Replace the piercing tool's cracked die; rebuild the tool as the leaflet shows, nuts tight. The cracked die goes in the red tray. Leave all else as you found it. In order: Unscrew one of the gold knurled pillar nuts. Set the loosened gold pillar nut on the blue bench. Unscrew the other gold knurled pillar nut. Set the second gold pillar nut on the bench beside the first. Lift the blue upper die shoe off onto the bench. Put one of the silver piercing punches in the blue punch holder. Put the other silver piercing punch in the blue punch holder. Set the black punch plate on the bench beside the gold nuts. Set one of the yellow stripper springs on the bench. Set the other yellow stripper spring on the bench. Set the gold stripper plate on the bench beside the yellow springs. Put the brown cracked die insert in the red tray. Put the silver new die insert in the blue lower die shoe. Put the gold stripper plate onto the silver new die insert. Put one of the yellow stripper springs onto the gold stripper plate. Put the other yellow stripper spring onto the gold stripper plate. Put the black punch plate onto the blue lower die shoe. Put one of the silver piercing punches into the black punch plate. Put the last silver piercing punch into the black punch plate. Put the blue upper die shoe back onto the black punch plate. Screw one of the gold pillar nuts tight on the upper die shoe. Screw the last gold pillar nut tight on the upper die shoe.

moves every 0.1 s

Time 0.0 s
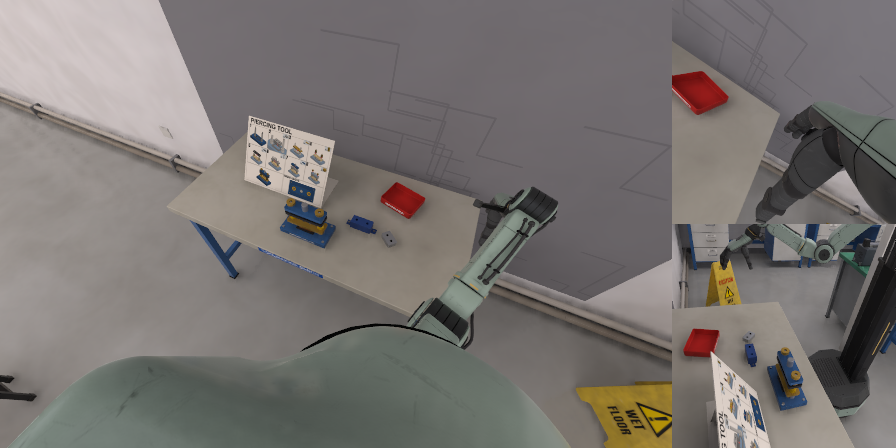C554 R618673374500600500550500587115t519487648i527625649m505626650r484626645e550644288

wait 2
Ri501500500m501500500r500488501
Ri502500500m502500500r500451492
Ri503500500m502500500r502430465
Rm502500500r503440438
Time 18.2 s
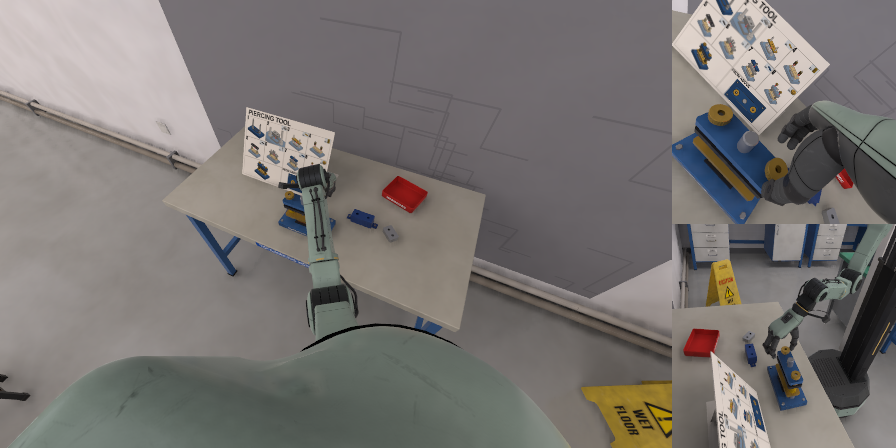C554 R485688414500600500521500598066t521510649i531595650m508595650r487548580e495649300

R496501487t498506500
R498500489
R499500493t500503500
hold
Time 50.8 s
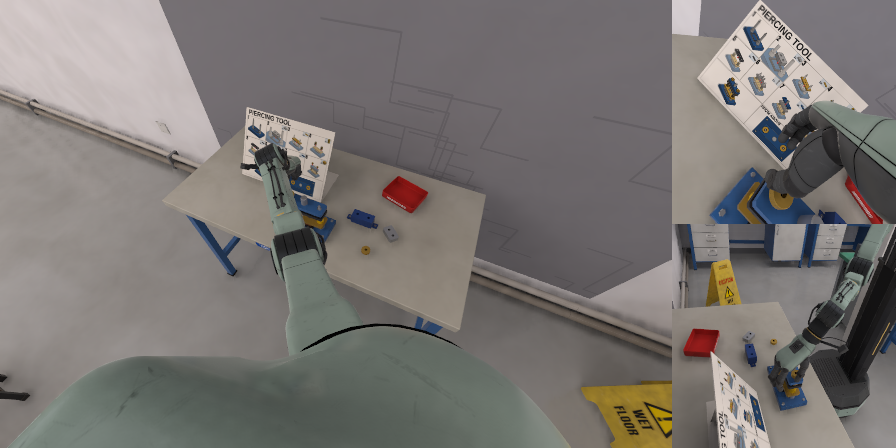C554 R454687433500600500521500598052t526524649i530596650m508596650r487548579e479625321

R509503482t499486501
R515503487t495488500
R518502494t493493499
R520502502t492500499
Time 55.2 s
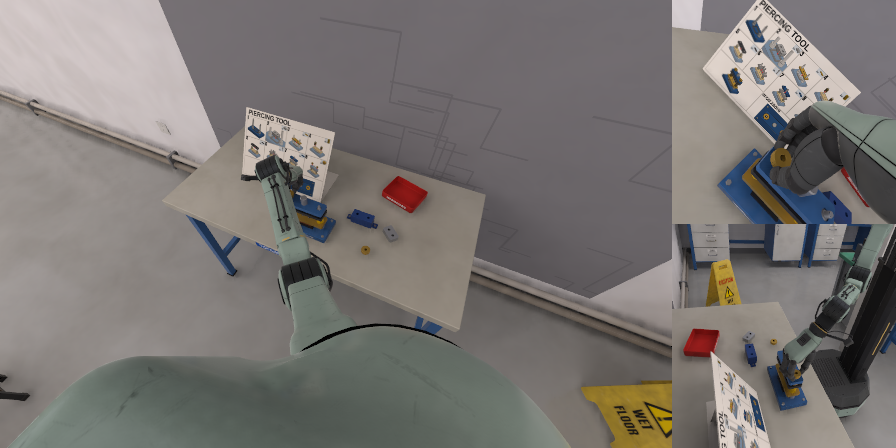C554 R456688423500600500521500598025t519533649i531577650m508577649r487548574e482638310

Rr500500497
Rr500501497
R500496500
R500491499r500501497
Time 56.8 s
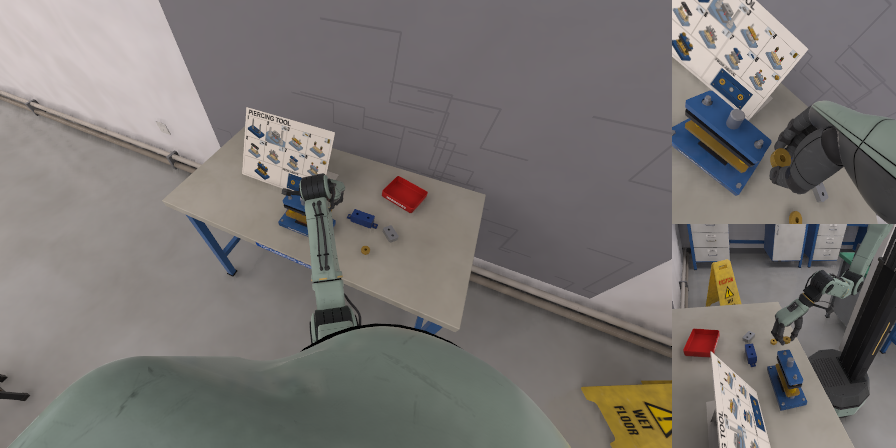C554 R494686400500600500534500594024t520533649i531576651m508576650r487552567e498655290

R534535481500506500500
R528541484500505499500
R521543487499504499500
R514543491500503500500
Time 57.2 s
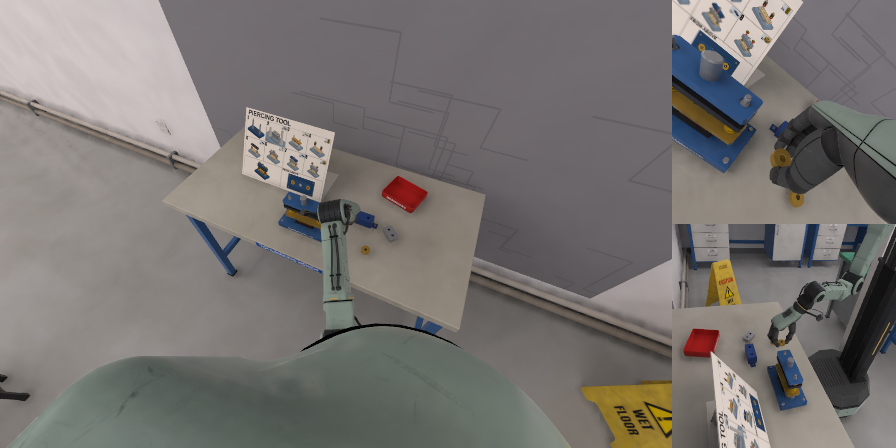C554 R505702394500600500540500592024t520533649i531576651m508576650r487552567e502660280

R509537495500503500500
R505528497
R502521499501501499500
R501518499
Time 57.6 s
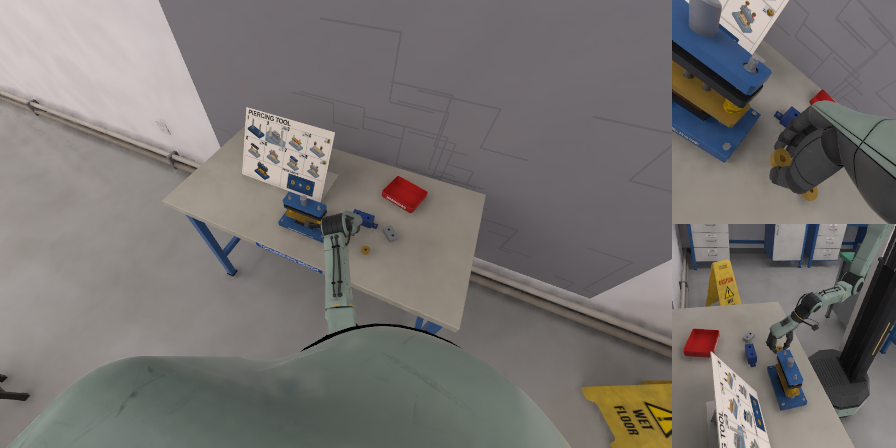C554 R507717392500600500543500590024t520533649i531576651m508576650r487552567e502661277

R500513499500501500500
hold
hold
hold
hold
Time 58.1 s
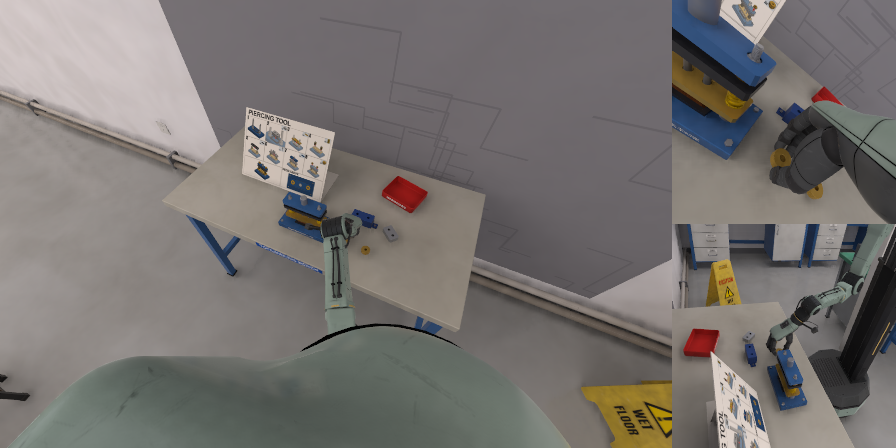C554 R507719392500600500544500590024t520533649i531576651m508576650r487552567e502661277

R501503500
R501506500
R501509501501500500500
R500510500
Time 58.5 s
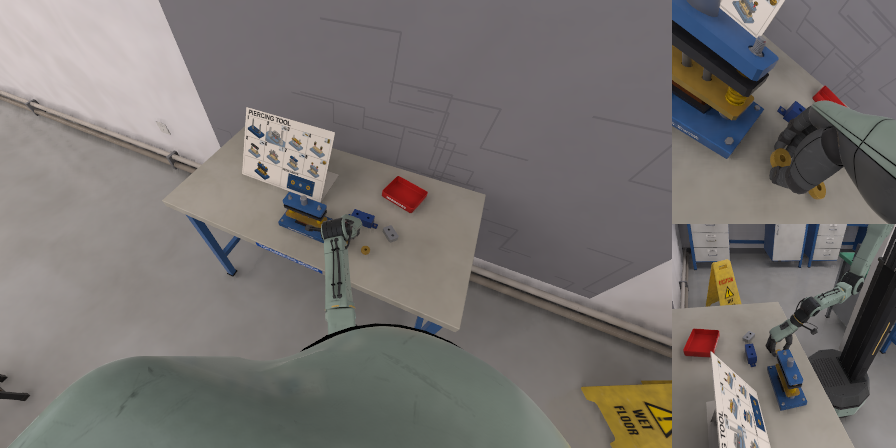C554 R508722392500600500544500590024t520533649i531576651m508576650r487552567e503661277

R500508499
R500505500
R500503500
hold
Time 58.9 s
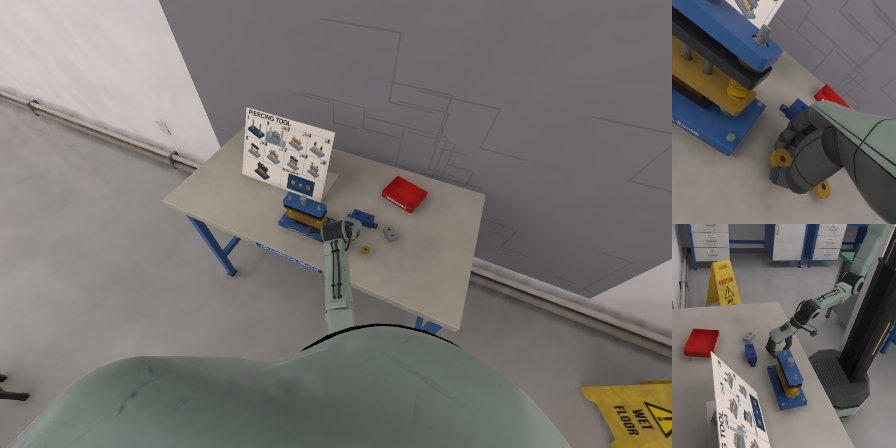C554 R508724393500600501544499590024t520533649i531576651m508576650r487552567e503661278

hold
R500503500t502511497i499494498m500496498
Rt500501500i500501500m500500501
Rt500499500m500501500
Ri500501500m500501500
Rt500499500i500501500m500501500
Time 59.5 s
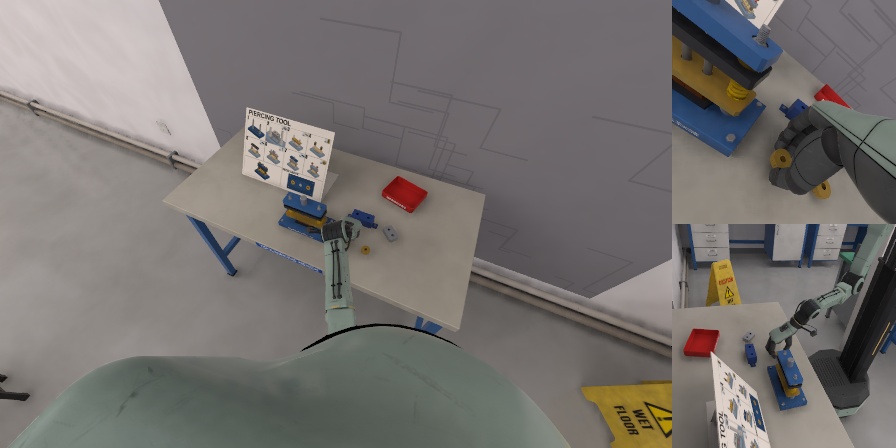C554 R508724393500600501544499590028t519531649i531578651m508577650r487552567e503661278

R500502499i500501500m500501500
R500497499t500495500i500505500m500506500r500500501
R500489499t500492499i500509499m500510499r500498505
R499476500t500492499i500510499m500511499r500499506
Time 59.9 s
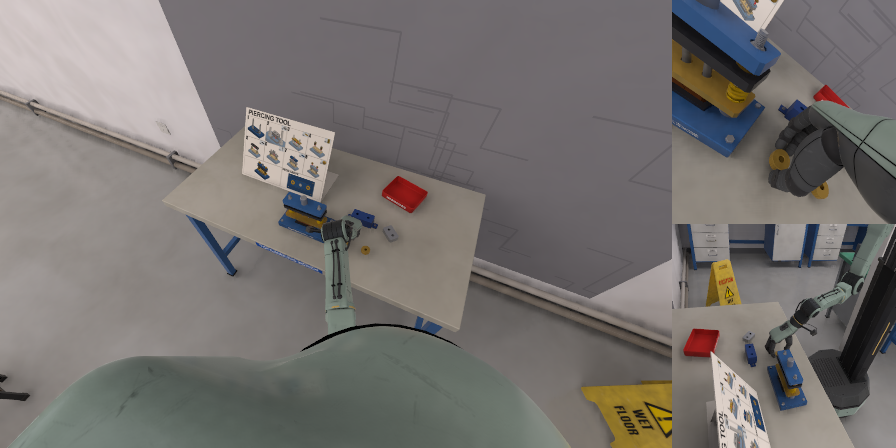C554 R508722392500600501544499590037t519526649i531582650m508583650r487552569e503661277

R498465501t500497500m500506500r500499506
R494456504i500503500r500499506
R488452508r500498505
R481453512r500498505
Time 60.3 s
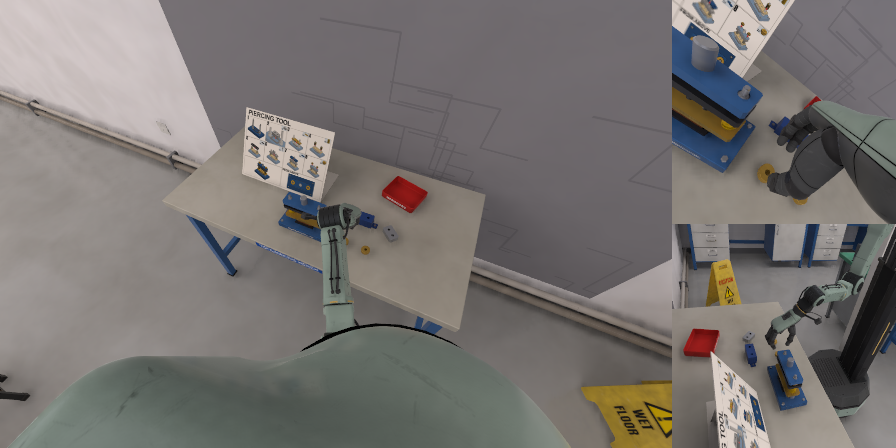C554 R506706394500600501544499590047t519523649i531589650m508589650r487550576e502660280

R474456517
R467462520
R462468523
R460475524
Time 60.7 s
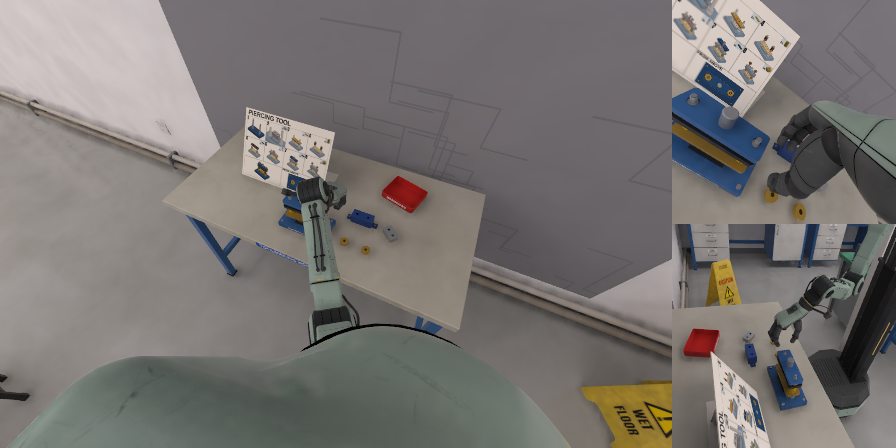C554 R493688401500600501544499590047t519523649i531589650m508589650r487548580e496654292

R460479525
R463485523
R468490520
R476499515
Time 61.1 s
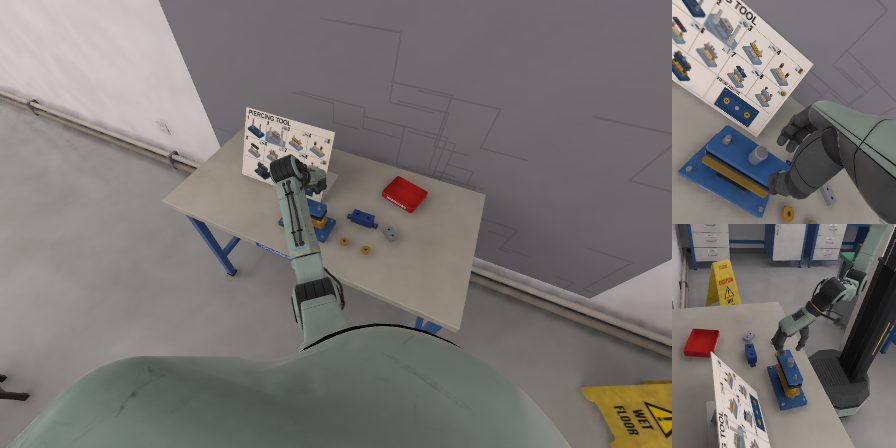C554 R477680412501600500544500590047t519523649i531589650m508589650r487548580e488645304

R483508510
R492518505
R497523501
R500520499
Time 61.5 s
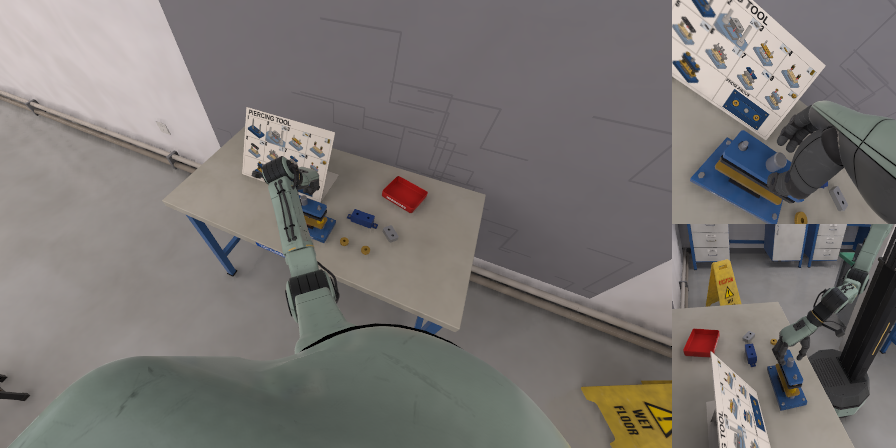C554 R470686416500600500544500590047t519523649i531589650m508589650r487548580e485643305

R501513499500500500500
R500506500
hold
R500500500
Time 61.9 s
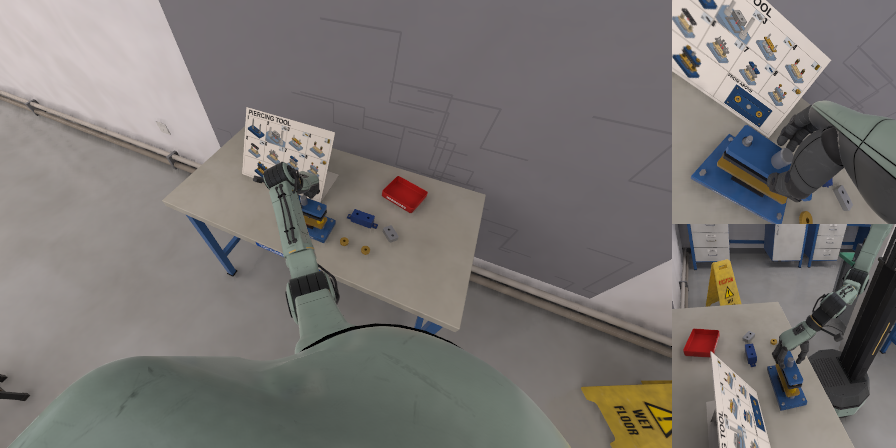C554 R470690416500600500544500590047t519523649i531589650m508589650r487548580e485643305

hold
Rt500502500i500499500m500498500
Rt500506500i500495500m500495500
hold
Rt500505500i500495500m500495500
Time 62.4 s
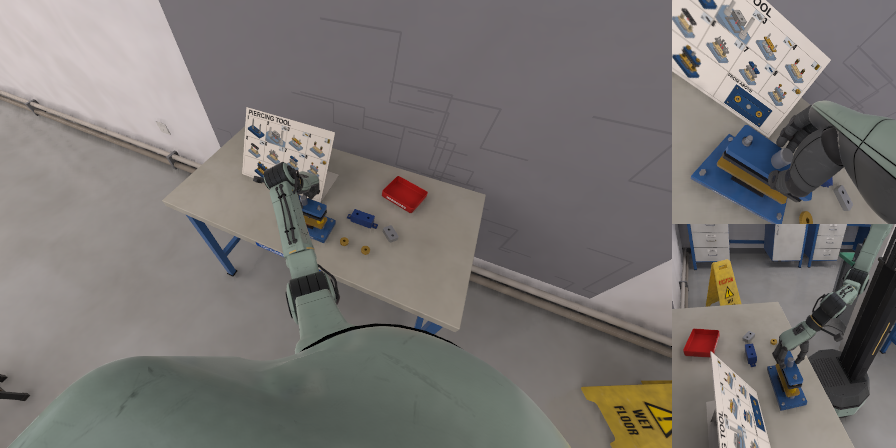C554 R470690416500600500544500590038t519528649i531585650m508585650r487548580e485644305

Rt500505500i500495500m500495500
Rm500495500
Rt500505500i500501500m500495500
Rt500505500i500502500m500495500
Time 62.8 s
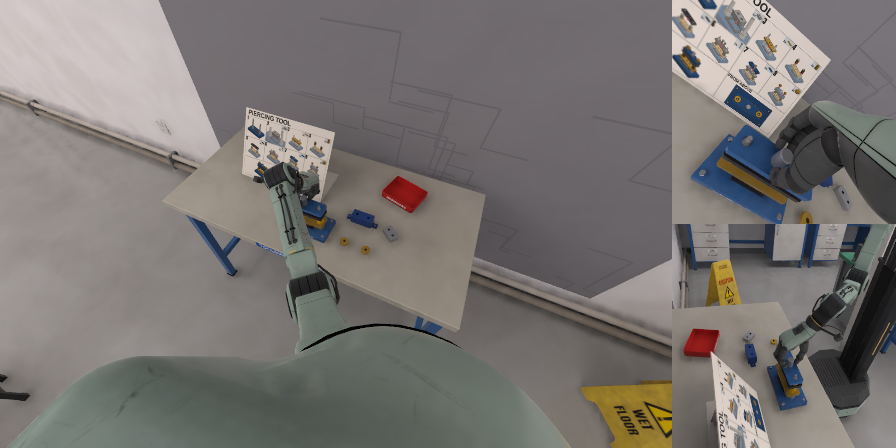C554 R470690416500600500544500590028t519533649i531581650m508579650r487548580e485644305

Rt500505500m500495500
Rt500500499m500495500
Rt500499499m500495500
Rt501507498i499497499m500498499
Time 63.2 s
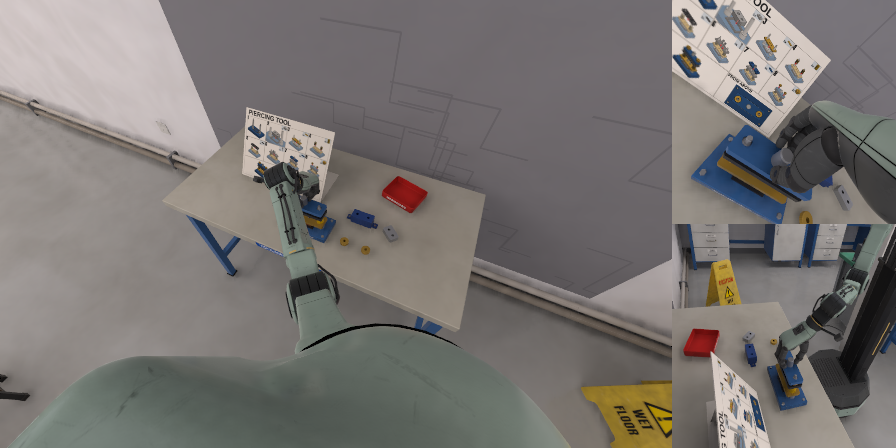C554 R470690416500600500544500590025t519534648i531584650m508574650r487548580e485644305

Rt501510498i499496499m500498498r500500498
Rt501510498m500498498r500500497
Ri500498500m500496499r500500496
Rt500508498i500498500m499495498r500500496
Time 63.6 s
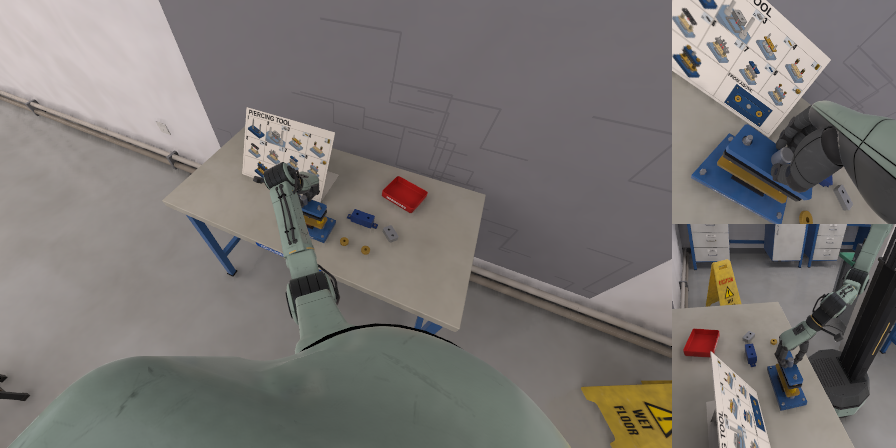C554 R470690416500600500544500590020t520538648i530580649m508574649r487548577e486644305

Rt500509498r500500497
Rt501510498i500498500m499495498r500501497
Rt501511498m500494498
Rt501512497i500498500m500493498
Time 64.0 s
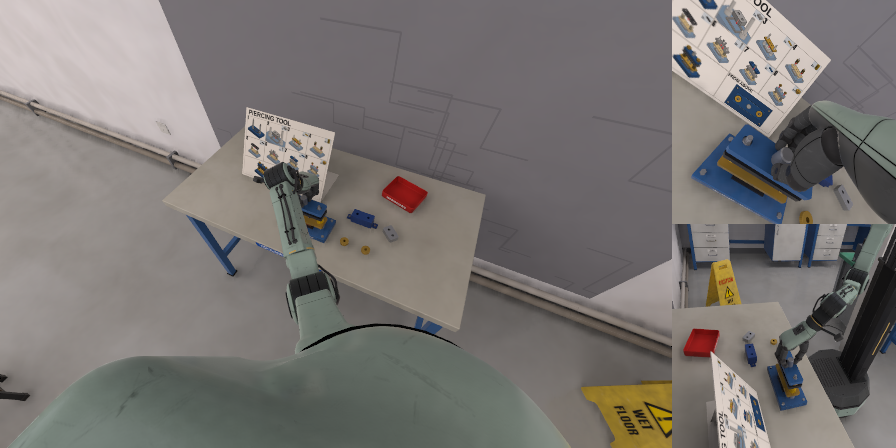C554 R470690416500600500544500590018t520539648i530578649m508574650r487549573e486644305

Rt501514496i500497499m500492497
Rt501515496i500496499m500491497
Rt501516495m500490496
Rt501517495i499496499
Rt501518494r500501499
Rt501519494i499496499m499489496
R500499501t502520493m499489495
R500494501t502521493i499495499m499488495r500500499
R500487501
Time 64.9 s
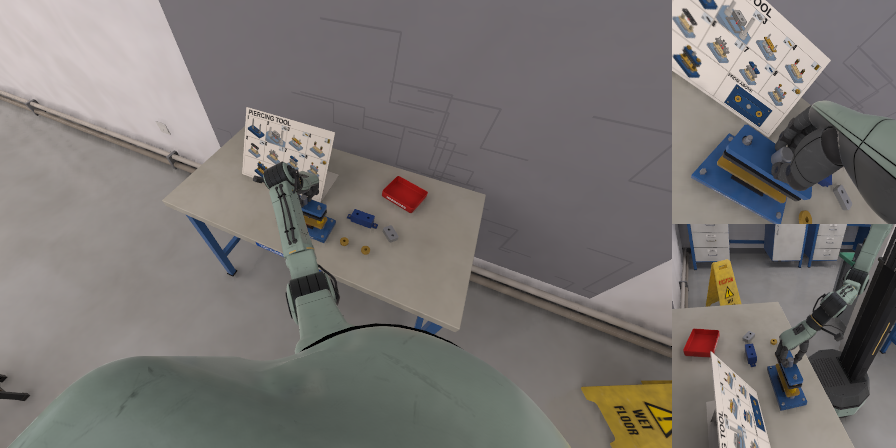C554 R470689415500600500544500590016t520540648i530576649m508573650r487550571e486644304

R500474501t502523492i499493497m500487494
R501463501t502524491i499491497m500487494r500500499
R501459501t503525491i499489497m500490496
R504465499i500495499
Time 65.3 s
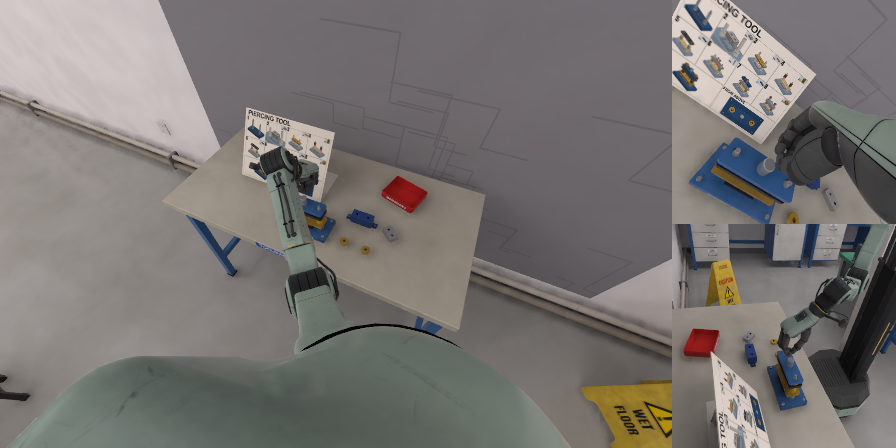C554 R471675416500600501544499590000t521556643i529569647m508564646r487550570e485642307

R515476497t501510496i500497499m499495498
R527485494t498485506i501507503m500505504r500498510
R540496490t498488506i501503503m500501504
R548504488t498492505m501500503
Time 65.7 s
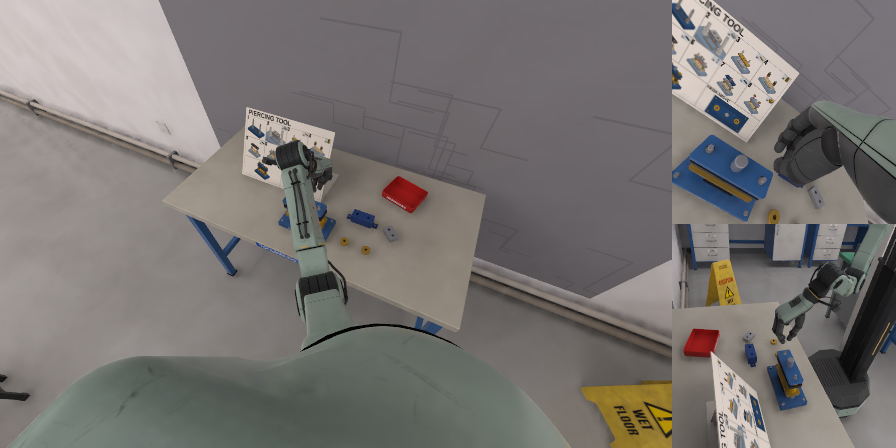C554 R485670412500600500544500590005t519546648i531574650m508566650r487548579e490644305

R551511487t500502501i500496500m501496500r500500502
R550515487t500505500i500494500
R549518488m500498500
R549518488i500495500
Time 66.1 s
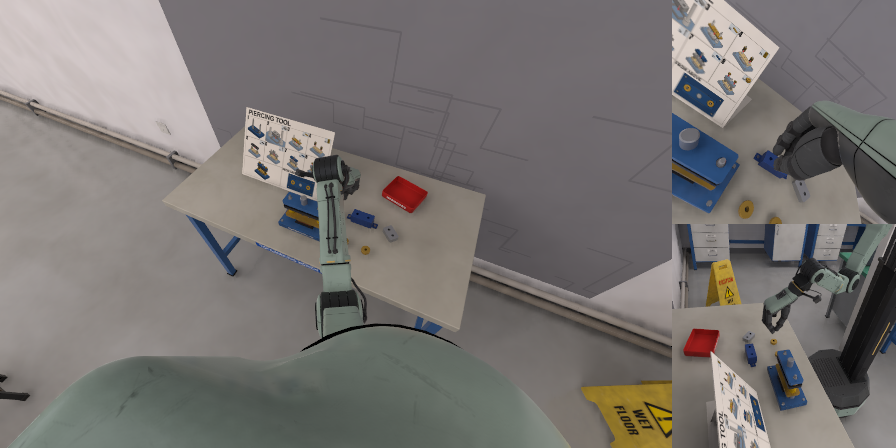C554 R507677406500600500544500590000t519549649i531568650m509563650r487548580e500650298

R550517487i500494500
R550517487i500494500
R550518488t501513496i499495498m499493497r500500498
R550518488t502517494i498494497m499492496r500500497
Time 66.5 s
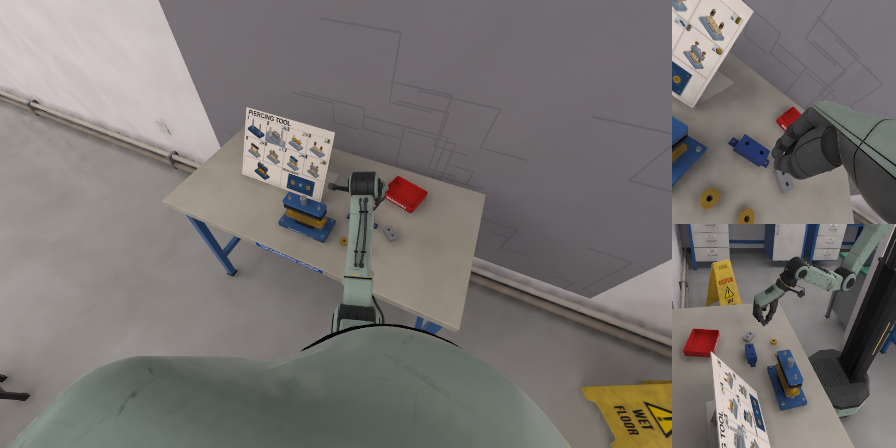C554 R529684401500600500544500590000t519551649i531563650m508562650r487548579e509654291

R549518487t502519493i498494497m499491496r500500496
R550517488t503525488i497489495m499488493r500500496
R550517488t503525488m499487493r500500496
R549517487t503524489m498488493r500500497
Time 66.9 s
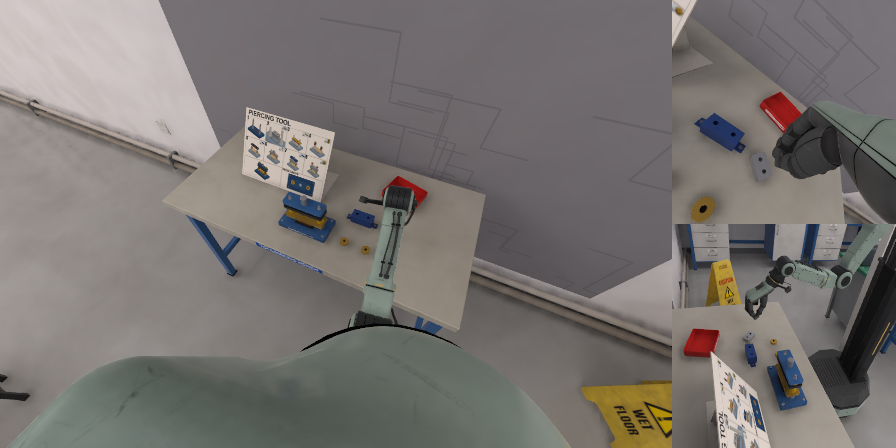C554 R549691396500600500544500590000t520554648i530563649m509561650r487548574e517656287

R549517487t503527487i498488494m497487492r500501497
R549517488t503529486i497487494m498486492r500501497
R550517488t505531484i497486493m500485491r500501497
R549517488t504529485m500487493r500501497
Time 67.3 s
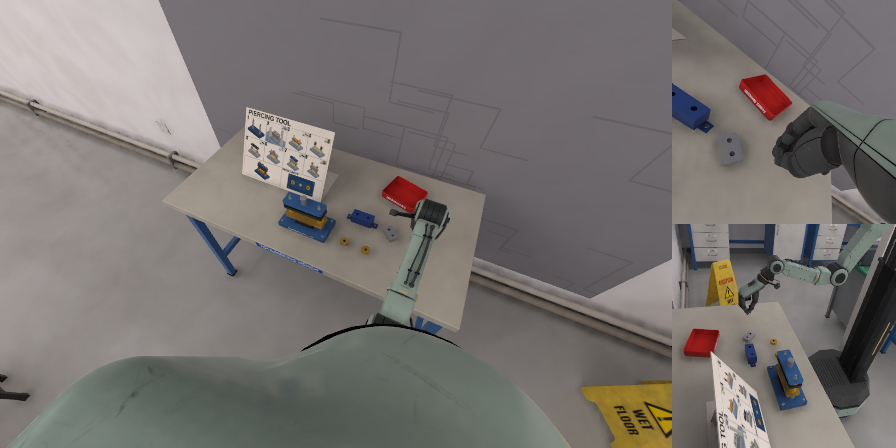C554 R574700389500600500544500590000t522556647i531564650m510559648r487549570e525655285

R546516488t502525488i497486494m497489494
R542515489r500502499
R534513491t501524488
R525513493t501523489i496487495m498490495
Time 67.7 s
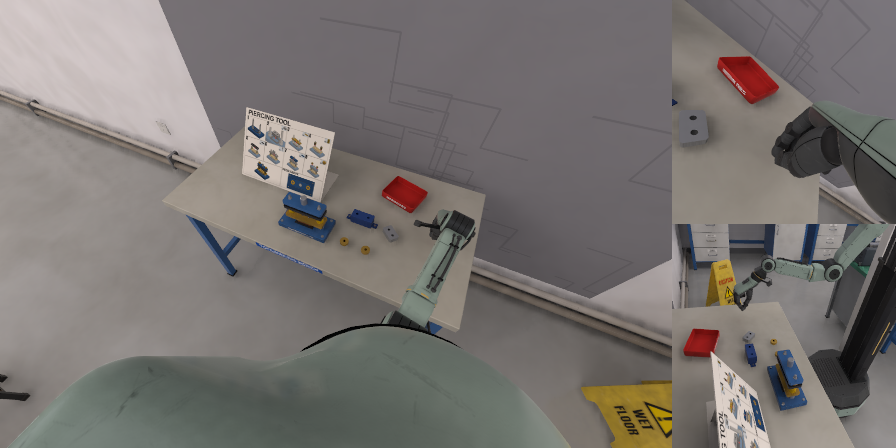C554 R590707385500600500544500590000t522556647i532564650m509558648r487551569e532653285

R515512496m498490494
R507509498
R501505500t501521490i496488495m499491495
R500501500t502522489i496487494
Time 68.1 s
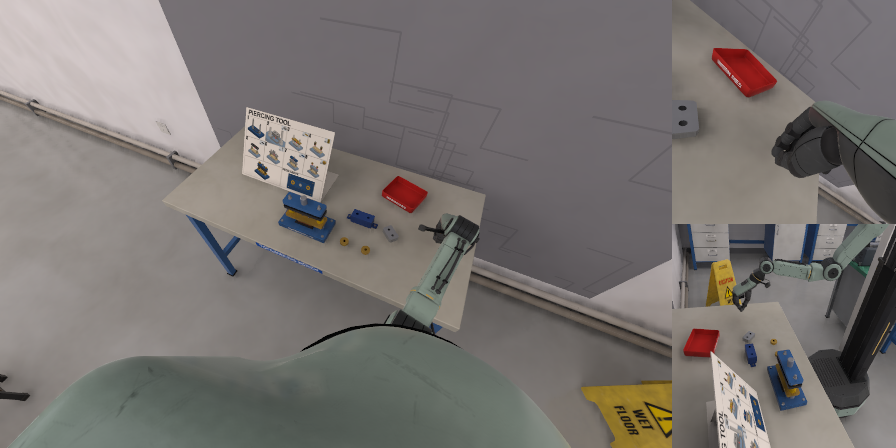C554 R593710384500600500544500590000t521557647i532564650m508558648r487552569e534653285

Rm499491494
Rm499491494
Rt502525488i496486494m499489494
Rt503528485i495484493m499488493
Rt501523489i495487495m498491495
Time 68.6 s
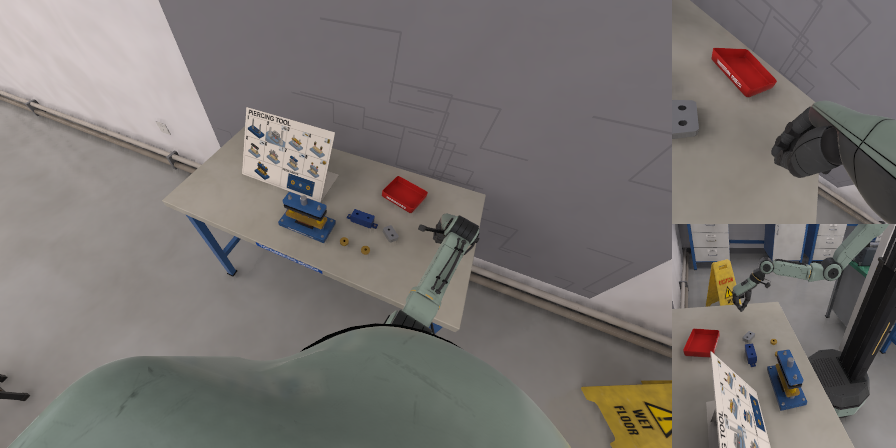C554 R594710384500600500544500590000t523556647i532565650m510558648r487552569e534653285

Rt500520491i496488496m498493496
Rt503527486i496483493m500489493
Rt502521490i497486494m499492495
Rt501518491i496488495m500493496
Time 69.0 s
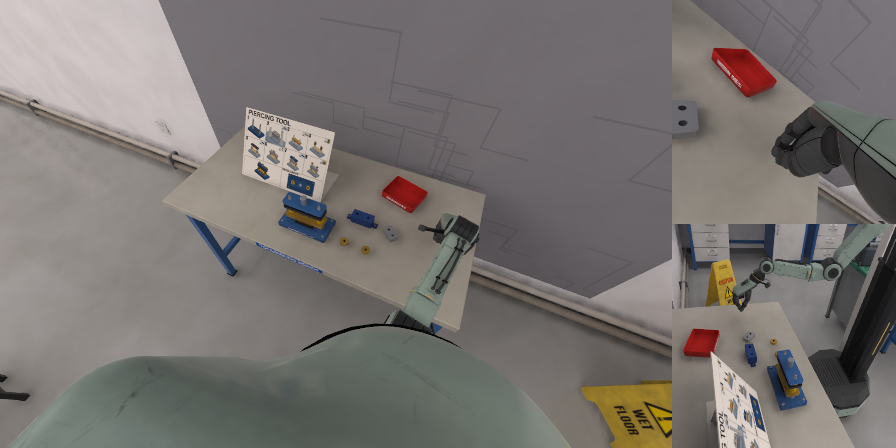C554 R594710384500600500544500590000t521558647i532564650m507557647r487552569e534653285

Rt502520490i496487495m500493496r500499500
Rt503523488i496485494m500491495
Rt502522489i496486494m499492495
hold
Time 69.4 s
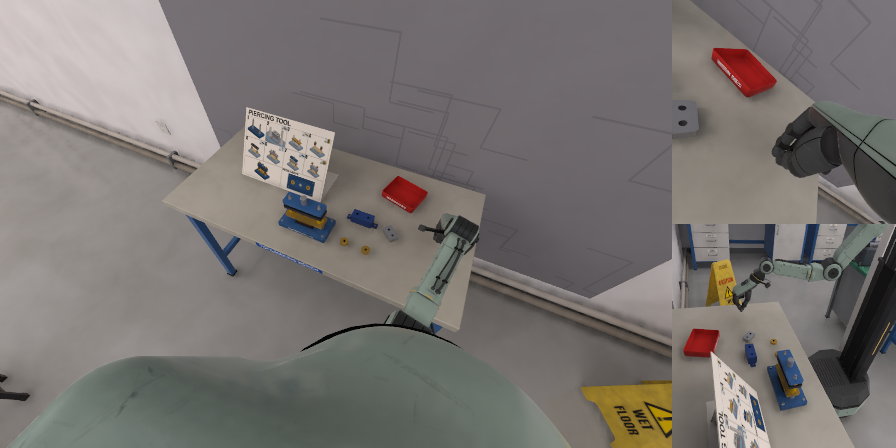C554 R594710384500600500544500590000t521558646i532565650m507556647r487551569e534653285

Rt503524488i496485493m500491495r500501500
Rt504527486i497483492m501490494
R497499501t504522489i497486494m502493495
R492498502t502500498i499499498m503507501r500498504
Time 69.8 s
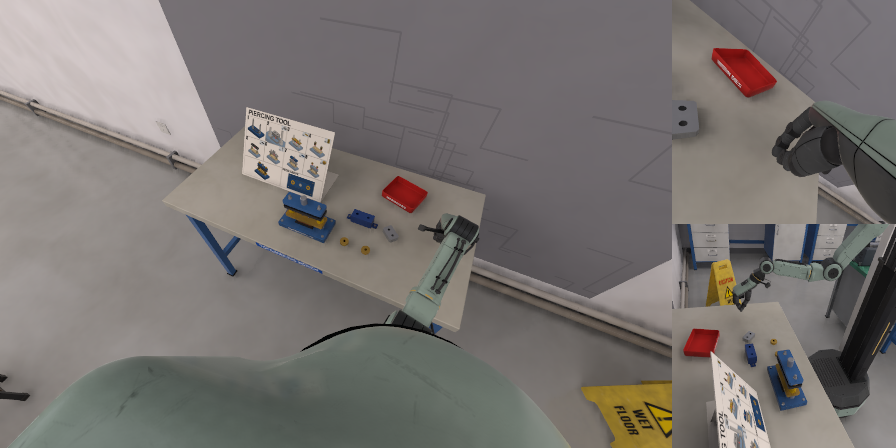C554 R593710384500600500544500590000t520560646i532565650m506554646r487552569e534653285

R483496504t499476503i499515501m502524504r500499506
R473493507t498471503i500517500m502529504r500497509
R463490509t497470504i500515500m501526504r500498508
R455489511r500499505
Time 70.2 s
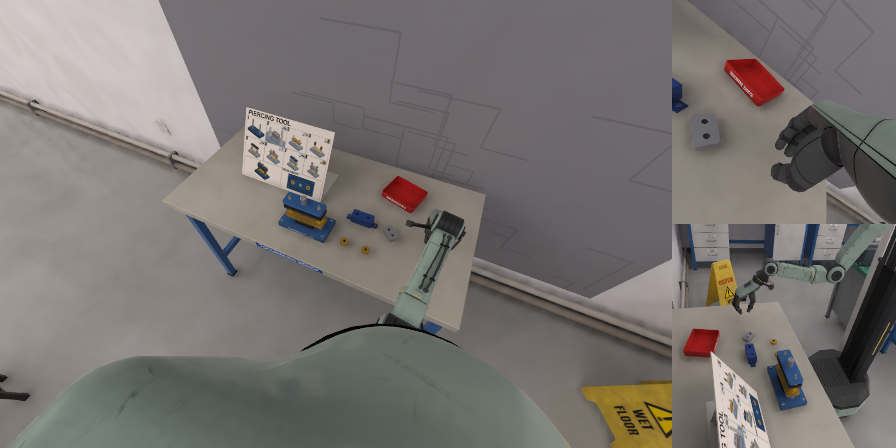C554 R582707387501600500544499590029t519534649i531582650m509582650r487548578e528655284

R451488512t500494500
R450488512
R451487513
R451487513
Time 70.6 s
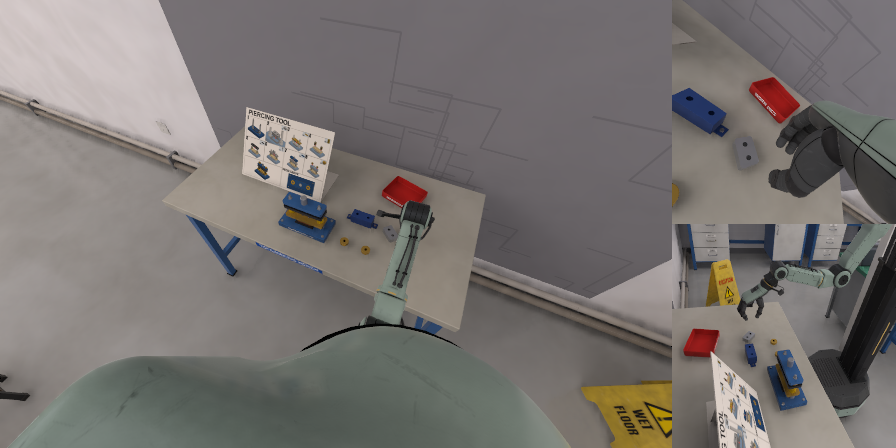C554 R563702392501600500544499590037t519528649i531585650m508585649r487548580e520657284

R451488512
R450488512
R450487513
R450487513
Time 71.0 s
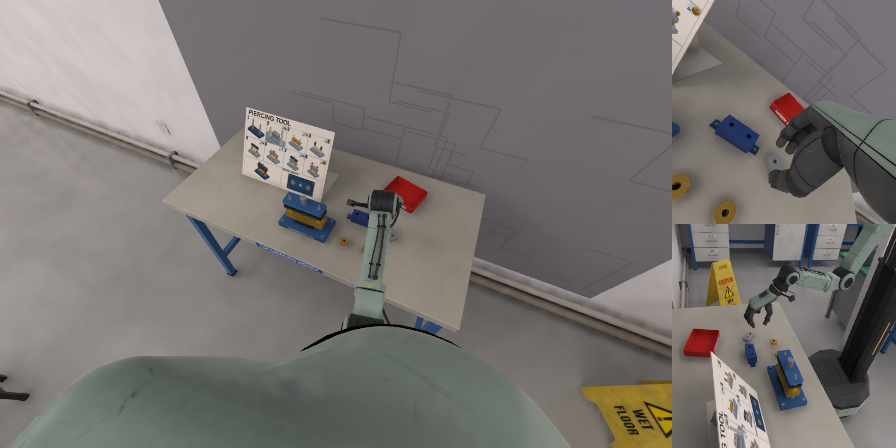C554 R538696398501600500544499590038t519528649i531585650m508585649r487548580e512656287

R451487512
R451487512
R451487513
R450487513
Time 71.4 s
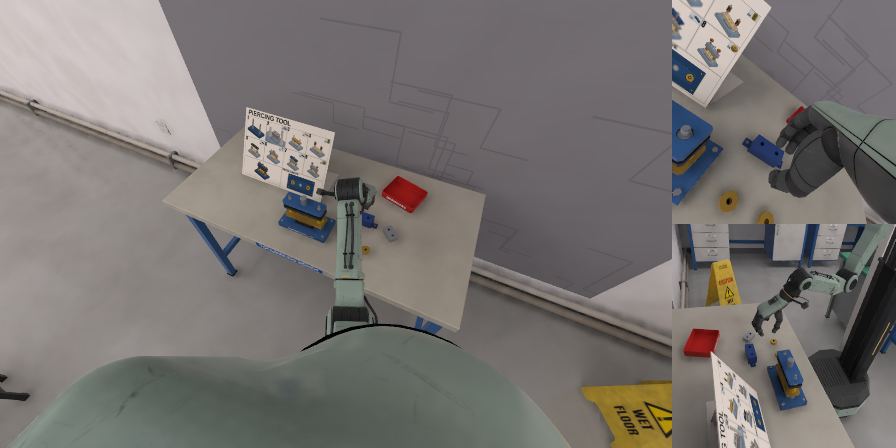C554 R518691403501600500544499590038t519528649i531585650m508585649r487548580e505654292

R450487513
R451488512
R451487512
R451487512
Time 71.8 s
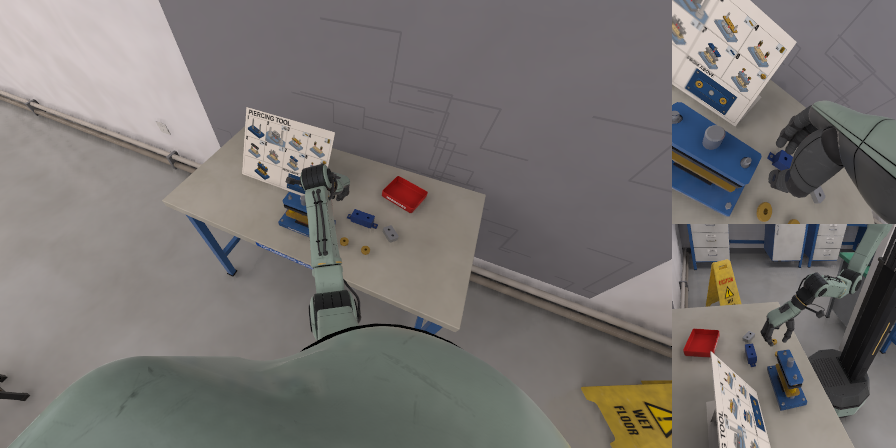C554 R493684410501600500544500590038t519528649i531585650m508585649r487548580e496650299

R453489511
R458491510
R466496509
R474503507
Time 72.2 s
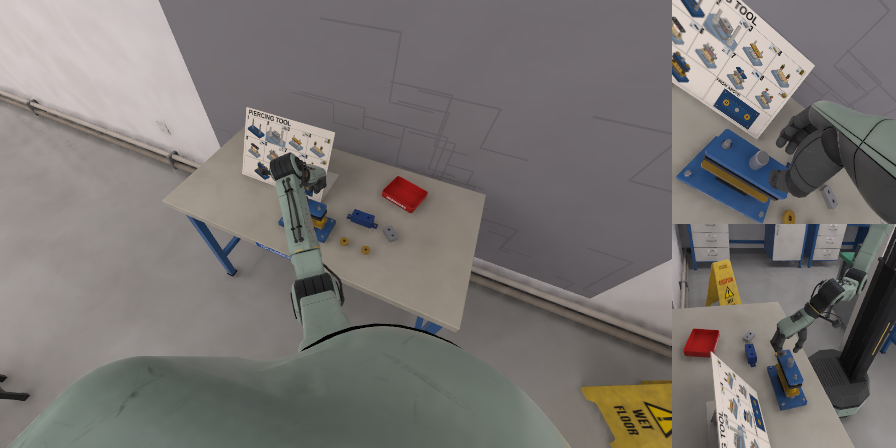C554 R475681415501600500544500590038t519528649i531585650m508585649r487548580e487644305

R483511504
R493518502
R498519500
R500515499
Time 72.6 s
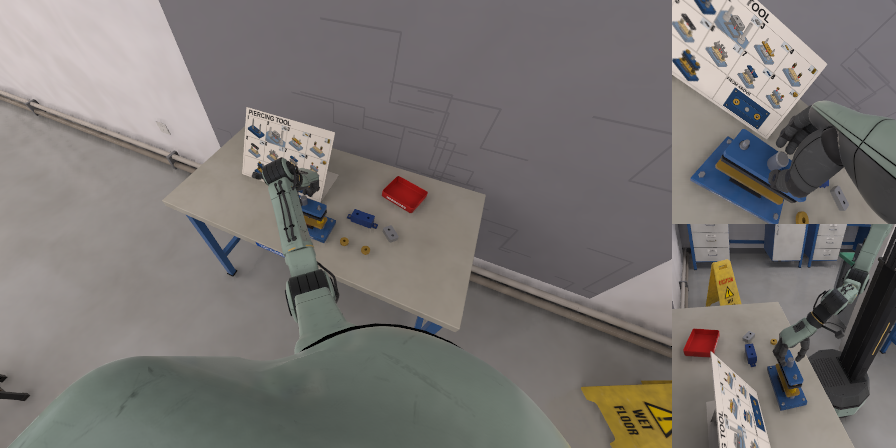C554 R470687416501600500544500590038t519528649i531585650m508585649r487548580e485643306

R500509499
hold
R500500500
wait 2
Rt500504500i500497500m500497500
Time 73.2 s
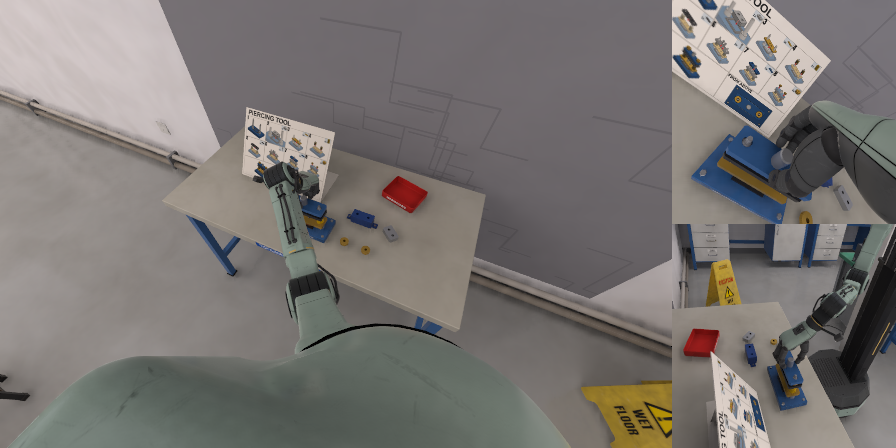C554 R470690416500600500544500590038t519528649i531585650m508585649r487548580e485643305

Rt500506500i500495500m500496500
Rm500496500
Rt500504500i500495500m500496500
Rt500504500i500495500m500496500
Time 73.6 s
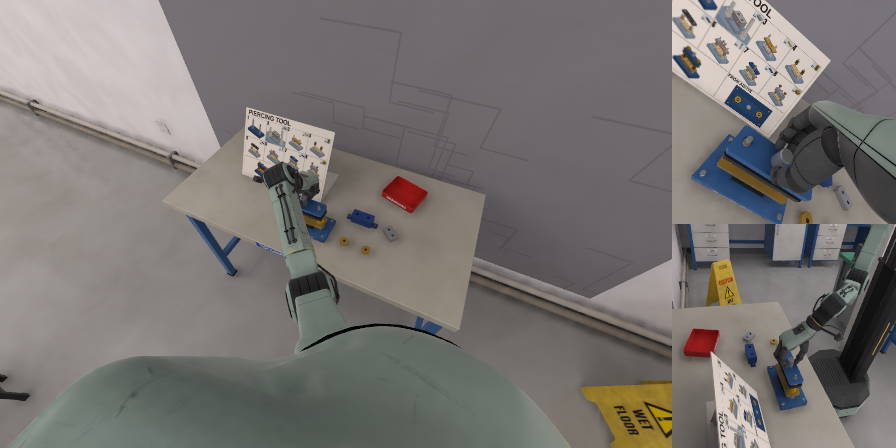C554 R470690416500600500544500590026t520534649i531579650m508579650r487548580e485643305

Ri500495500m500496500
Rt500504500i500495500m500496500
Rt500499500i500495500m500496500
Ri500495500m500496500
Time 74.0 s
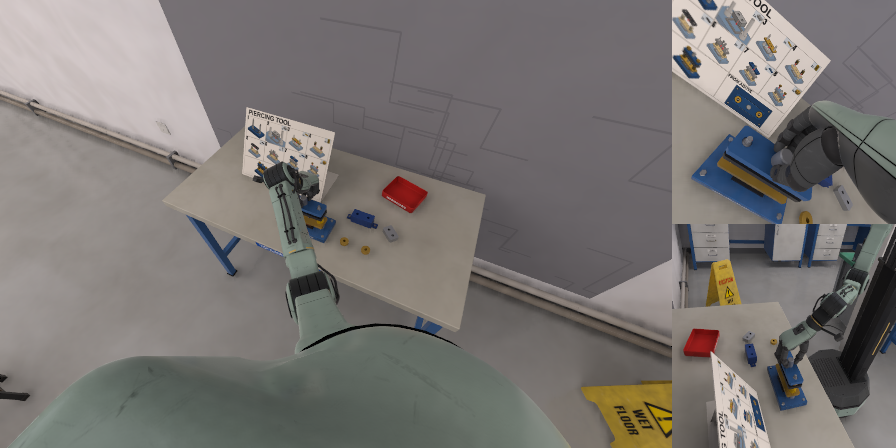C554 R470690416500600500544500590020t520535649i531573650m508575650r487548580e485643305

Ri499500500m500495500
Rt500508499i499496499m500498499
Rt502521494i498490496m499493496r500500497
Rt502527491i498487495m499490495r500500496
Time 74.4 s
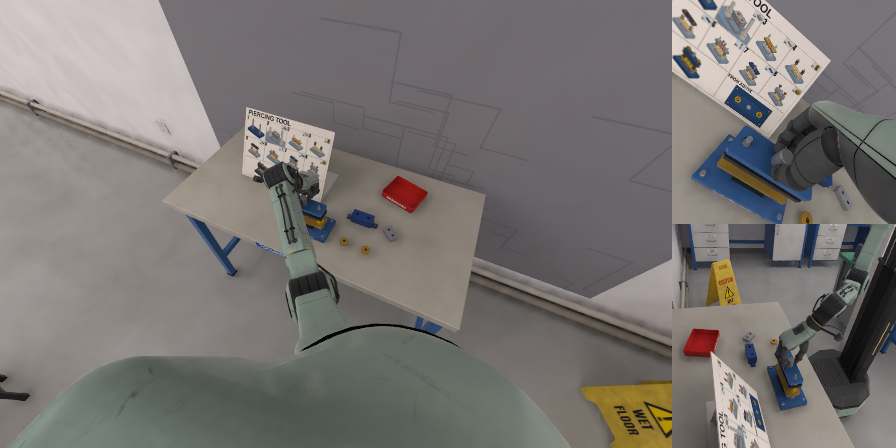C554 R470690416500600500544500590017t519537649i531572650m508573649r487549579e485643305

Rt502524491
Rt502524492i498486496m500489496r500500496
R501497500
R500494500r500500497
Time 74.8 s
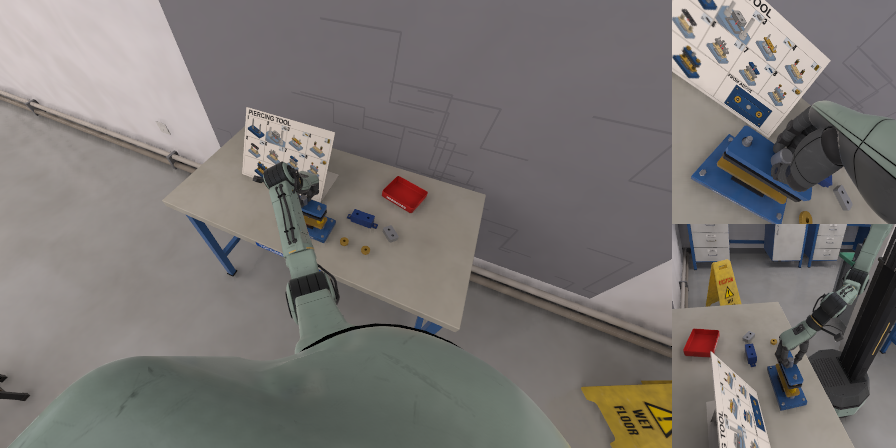C554 R470690416500600500544500590015t520538648i532572650m509572650r487549574e485644305

R500489500t502526491i497486495m499489495r500501497
R500481500t503529489i496484493m499487493r500501497
R500477500t503532488i496482493m499485493r500501497
R500479499t504533486m499485492r500501497
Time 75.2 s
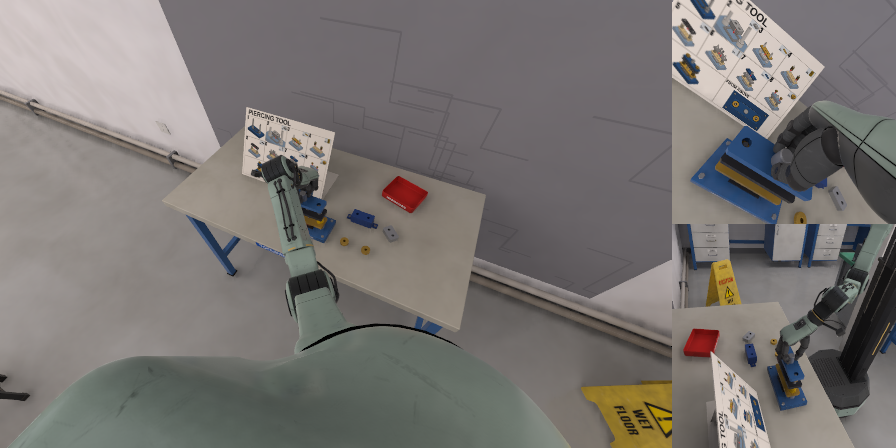C554 R470683416500600500544500590015t520538648i531572650m509572649r487550570e485643305

R500481500
R500485500i496482493r500501498
R500490500
hold
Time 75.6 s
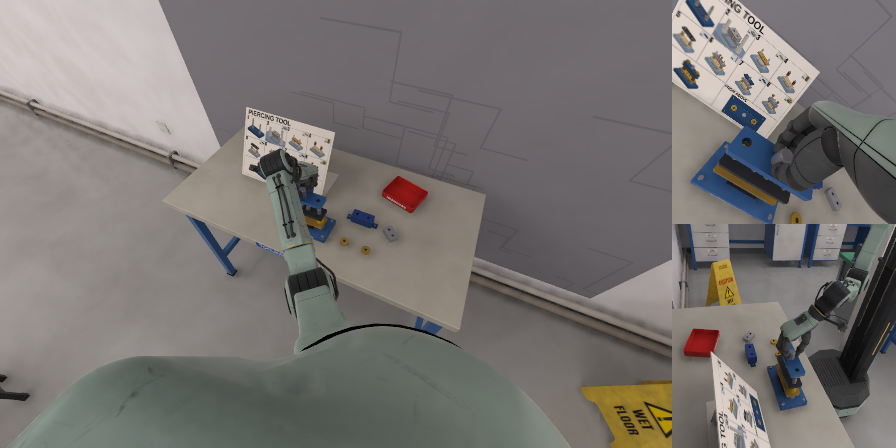C554 R470679416500600500544500590014t520539648i531572650m509573649r487551568e485642306

hold
hold
hold
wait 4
R501491499
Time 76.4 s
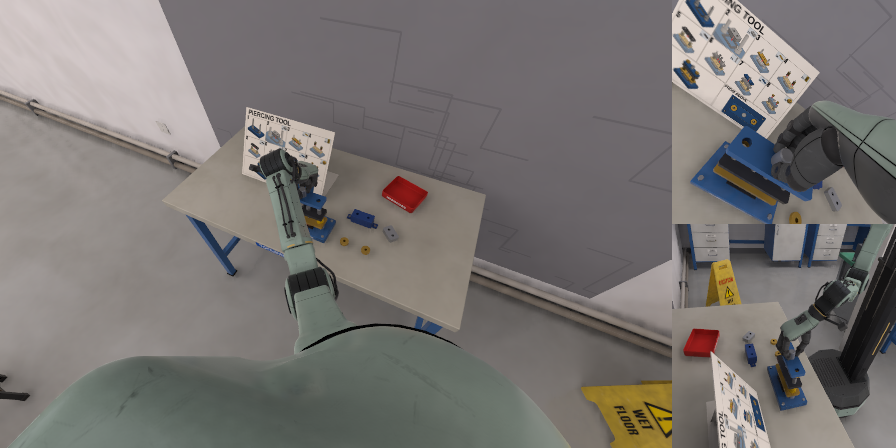C554 R470679416500600500544500590014t520539648i531572650m509573649r487551568e485642306

R502484499
R506478498
R513477496
R525482493
